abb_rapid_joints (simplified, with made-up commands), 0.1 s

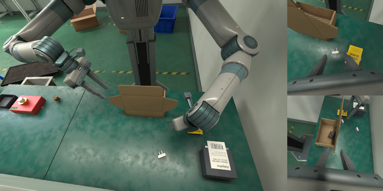R joints 59 50 -58 124 85 -79 -18, 512 -148 1042, 6 46 -88, 100 -9 1, 46. L joints 65 31 -72 75 85 -98 -117, 616 205 900, -32 -12 -94, -35 94 0, 69. Torso joints 808. Base. Camera 882 89 1521, -58 -8 -81, -2 100 -8
T_ROB_R: MoveAbsJ [59.1,50.4,-58.4,123.7,85.2,-79.2,-18.4], v10, fine, tool0;
T_ROB_R: g_MoveTo 46.0;
T_ROB_L: MoveAbsJ [64.5,31.0,-72.0,75.2,85.5,-97.7,-117.4], v10, fine, tool0;
T_ROB_L: g_MoveTo 69.0;
Set_torso [808.2];
Set_base [0.0,0.0,0.0];

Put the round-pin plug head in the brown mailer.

T_ROB_L: MoveAbsJ [61.8,30.3,-72.9,74.1,83.5,-95.1,-118.9], v200, fine, tool0;
Set_base [0.1,0.0,0.0];
